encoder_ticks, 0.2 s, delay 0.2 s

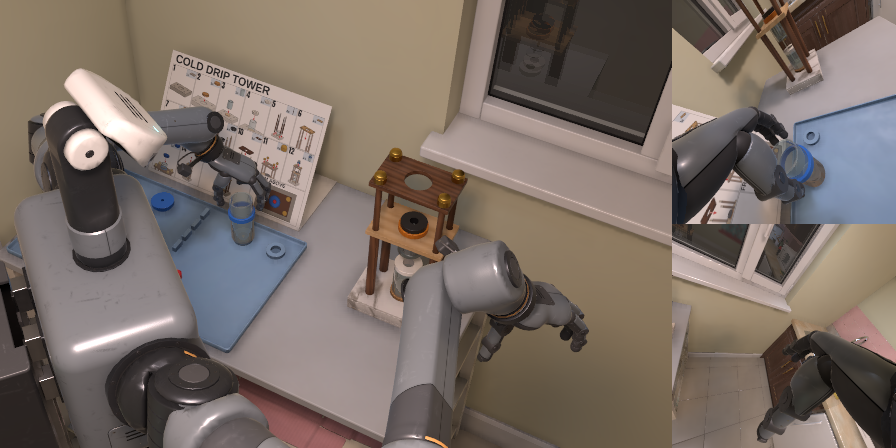R joints 79 94 -65 133 74 -69 64, 542 -223 1336, 0 0 -100, 100 0 0, 96, tips 17 -13 122, 29 106 123, 6 107 125, -18 107 121. L joints -11 63 -6 73 102 -44 -62, 407 580 906, 0 0 -100, -91 42 0, 68, tips 17 -4 123, 27 -89 124, 6 -89 125, -13 -40 66. Torso joints 867. Base. Camera -14 -780 2315, 30 62 -72, 91 -40 3
2944,3117,1308,3557,2895,1265,2775,96,17,-13,122,29,106,123,6,107,125,-18,107,121,1926,2759,1985,2880,3213,1549,1346,68,17,-4,123,27,-89,124,6,-89,125,-13,-40,66,867,0,0,2048

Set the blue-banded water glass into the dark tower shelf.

2944,3117,1308,3557,2895,1265,2775,96,17,-13,122,29,106,124,6,107,125,-18,107,121,1927,2759,1985,2880,3213,1549,1346,41,17,-20,123,26,-73,124,6,-75,125,-13,-41,66,867,0,0,2048
